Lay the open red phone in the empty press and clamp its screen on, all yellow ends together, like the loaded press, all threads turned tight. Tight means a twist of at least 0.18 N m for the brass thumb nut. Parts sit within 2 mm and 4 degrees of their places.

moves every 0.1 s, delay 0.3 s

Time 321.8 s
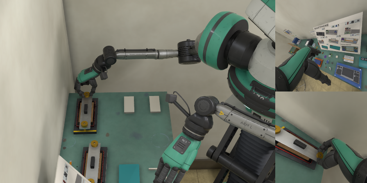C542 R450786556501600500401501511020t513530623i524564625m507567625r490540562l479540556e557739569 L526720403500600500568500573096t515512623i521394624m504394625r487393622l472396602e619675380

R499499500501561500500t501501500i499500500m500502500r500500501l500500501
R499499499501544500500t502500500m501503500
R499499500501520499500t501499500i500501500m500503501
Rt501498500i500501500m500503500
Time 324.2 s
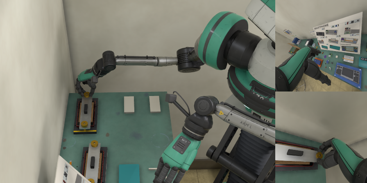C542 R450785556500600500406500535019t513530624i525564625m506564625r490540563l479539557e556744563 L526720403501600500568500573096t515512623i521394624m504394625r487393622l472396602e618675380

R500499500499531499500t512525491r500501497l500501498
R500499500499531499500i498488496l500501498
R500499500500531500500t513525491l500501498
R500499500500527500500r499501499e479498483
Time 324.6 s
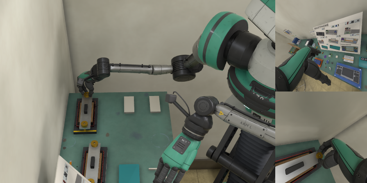C542 R449785556499600500435500576017t509531623i524563625m506564625r490540559l479540554e550748555 L526720403501600500568500573096t515512623i521394624m504394625r487393622l472396602e618675380

R500499500500516499500t515526490l500501499
hold
R500499500500501500500t517525490m500487494r500501499
hold
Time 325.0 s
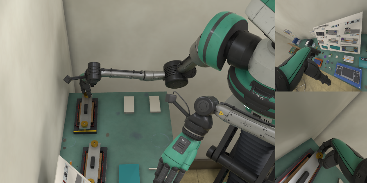C542 R449785556500600500469500595017t507532623i525562625m506564625r490541557l478541551e542749546 L526720403500600500568500573096t515512623i521394624m504394625r487393622l472396602e618675380

R500499500500500500500t512517495i498492497m500492496
R499499500500497500500t503504499i499498499m499498499
R499499500500496500500t500499500i500501500m499501500r500499501
R500499500500497500500t500499500i500502500m500501500
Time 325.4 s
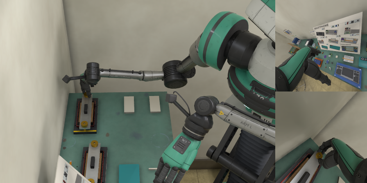C542 R449785556500600500471500596016t508532623i525562625m506564625r490542556l478542551e541749545 L526720403500600500568500573096t515512623i521394624m504394625r487393622l472396602e618675380

R500496499500500500500t501499500i500502500m500502500
R500487499500503500500t501498500i500502500m500503500
R502477500500501500500t501496500i500504500m500504500
R507469500500491500500t504490500i500509500m500509500r500499504l500500503
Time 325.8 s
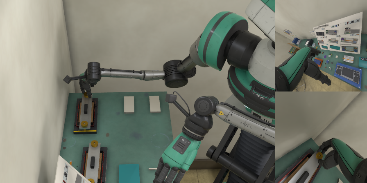C542 R449785556500600500466500594021t506529623i525564625m505565625r490541557l478542551e541749546 L526720403500600500568500573096t515512623i521394624m504394625r487393622l472396602e618675380

R513465500500479500500t506486501i499514500m501513500l501498505
R517463501500470500500t506487501i499513500m501512500l501497504
R519464501501465500500r500500505l501498504e527495529
R519464500501463500500t502496500l500500503e526493527
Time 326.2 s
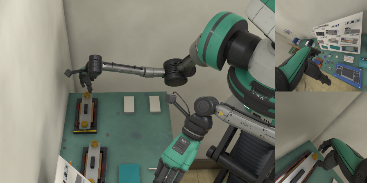C542 R451775556499600500460500591034t509523623i525571625m505572625r490540559l478542553e541748548 L526720403501600500568499573096t515512623i521394624m504394625r487393622l472396602e618675380

R517466500500465500500l500500503e521493521
R514472500500472500500t501499500r500500502e515494514
R510481500500481500500
R505490500500490499500l500500501
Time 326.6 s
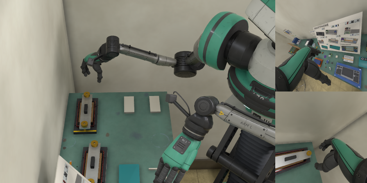C542 R458759556499600500420499560055t514513624i524581625m506582625r490540564l479540558e552747559 L526720403501600500568500573096t515512623i521394624m504394625r487393622l472396602e618675380

hold
R500500501500500500500
hold
R500500500
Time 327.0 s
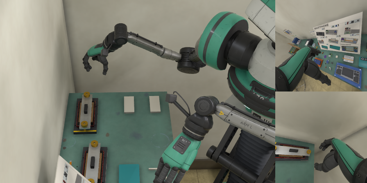C542 R462752556500600500408500539055t515512624i524582625m506582625r490540566l478539559e557745563 L526720403500600500568500573096t515512623i521394624m504394625r487393622l472396602e618675380

hold
hold
hold
hold
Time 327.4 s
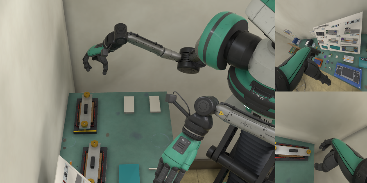C542 R462752556500600500408500539055t515512624i524582625m506582625r490540566l478539560e557745563 L526720403500600500568500573096t515512623i521394624m504394625r487393622l472396602e618675380

hold
hold
hold
hold
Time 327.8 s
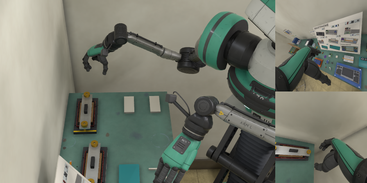C542 R462752556500600500408500539055t515512624i524582625m506582625r490540566l478539560e557745563 L526720403500600500568500573096t515512623i521394624m504394625r487393622l472396602e618675380

hold
hold
hold
hold
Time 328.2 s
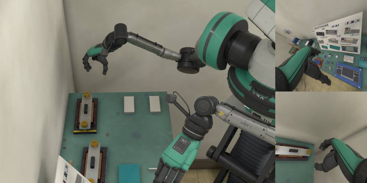C542 R462752556500600500408500540055t515512624i524582625m506582625r490540566l478539560e557745563 L526720403500600500568500573096t515512623i521394624m504394625r487393622l472396602e618675380

done
